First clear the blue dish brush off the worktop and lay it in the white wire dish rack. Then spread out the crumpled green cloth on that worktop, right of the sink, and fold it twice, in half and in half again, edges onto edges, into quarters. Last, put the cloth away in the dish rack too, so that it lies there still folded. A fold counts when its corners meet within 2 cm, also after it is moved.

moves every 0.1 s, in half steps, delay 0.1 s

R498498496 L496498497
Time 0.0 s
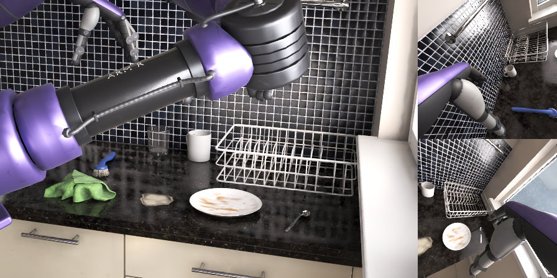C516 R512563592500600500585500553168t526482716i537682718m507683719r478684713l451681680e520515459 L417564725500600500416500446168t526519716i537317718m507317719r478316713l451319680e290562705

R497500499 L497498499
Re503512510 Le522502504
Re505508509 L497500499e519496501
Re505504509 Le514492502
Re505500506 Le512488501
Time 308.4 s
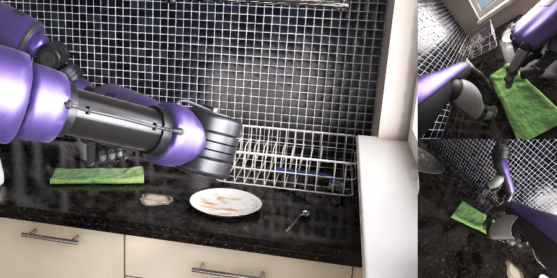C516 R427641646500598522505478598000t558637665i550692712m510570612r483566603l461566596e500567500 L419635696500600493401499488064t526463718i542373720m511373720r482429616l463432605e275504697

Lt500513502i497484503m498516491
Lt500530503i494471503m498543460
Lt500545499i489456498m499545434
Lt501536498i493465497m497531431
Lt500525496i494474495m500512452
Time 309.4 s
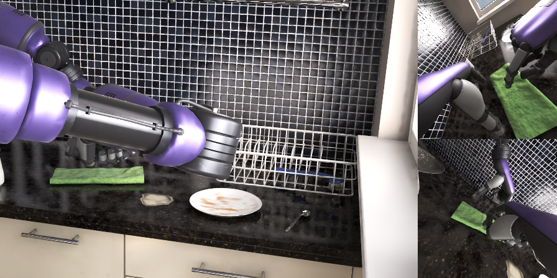C516 R427641646500598522505478598000t558637665i550692712m510570612r483566603l461566596e500567500 L419635696500600493401499488121t526519716i527318717m511424630r482429616l463432605e275503697

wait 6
R497514499 L495512496
R498530501 L495528494500498500500
R498536501 L495532496
R498526501 L495524496
R497518499502500499500e495522494 L495518496
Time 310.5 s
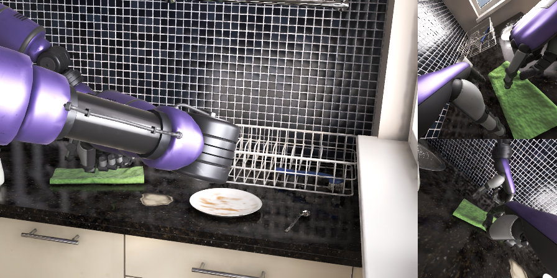C516 R427647646500598521505479598000t558637665i550692712m510570612r483566603l461566596e498571500 L419641695500600493401499487121t526519716i527318717m511424630r482429616l463432605e279504698

R496514497 L495514496
R498510496 L495508498
L496502500
hold
hold
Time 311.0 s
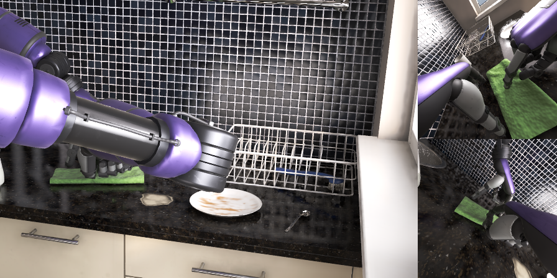C516 R427650646501598522505478597000t558637665i550692712m510570612r483566603l461566596e498574499 L419644695500600493401499487121t526519716i527318717m511424630r482429616l463432605e280505699

hold
hold
hold
hold
hold
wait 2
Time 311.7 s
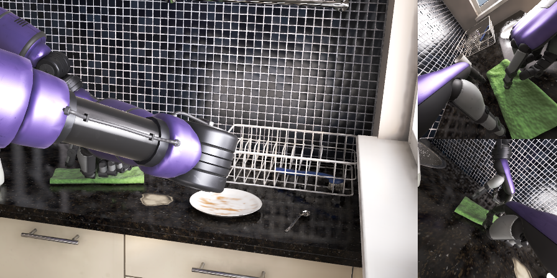C516 R427650646501598522505478597000t558637665i550692712m510570612r483566603l461566596e498574499 L419643695500600493401499487121t526519716i527318717m511424630r482429616l463432605e280505699

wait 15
Ri500500501
R497500499 L495498496
R497502499 L497500490500504500500
Ri500499500 L497500486
R499502498 L499500485
L498498483
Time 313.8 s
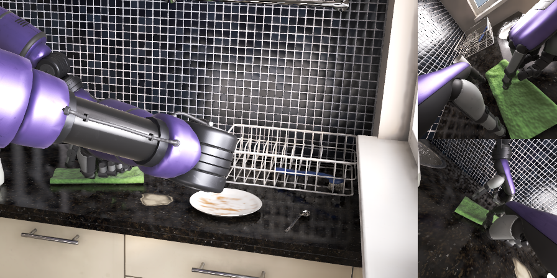C516 R427650646501597522505478597000t558637665i550693713m510570612r483566603l461566596e498574499 L419644693500600493401499489121t526519716i527318717m511424630r482429616l463432605e281505699

L497498481
L497498481
Ri500498500 L497500481
L497498486
L497498490
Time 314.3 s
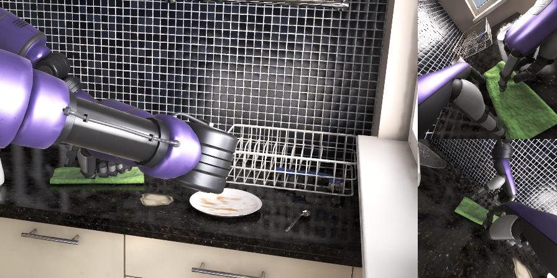C516 R427650646500597522505478597000t558637665i551692712m510570612r483566603l461566596e498574499 L419644689500600493401499489121t526519716i527318717m511424630r482429616l463432605e280506699

hold
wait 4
Ri499499501
hold
hold
hold
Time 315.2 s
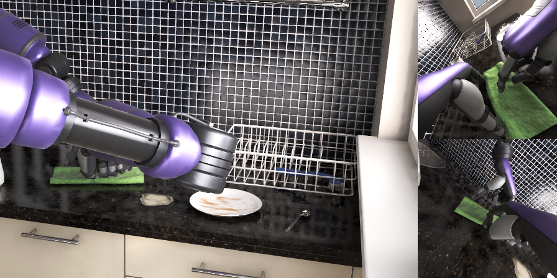C516 R427650646500597523505477597000t558637665i550692713m510570612r483566603l461566596e498574499 L420644688500600493401499489121t526519716i527318717m511424630r482429616l463432605e280506699

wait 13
Ri500498500
hold
hold
Ri500499500
hold
hold
Ri500499501
hold
hold
L496494497
L497490495
L496488493
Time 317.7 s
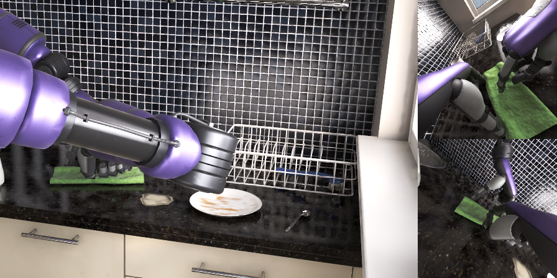C516 R427650646500597522505478597000t558637665i550692712m510570612r483566603l461566596e498574499 L420643688500600493401500489121t526519716i527318717m511424630r482429616l463432605e280506699

L495488491
L497492490
L497496490
L496498488
L496500488
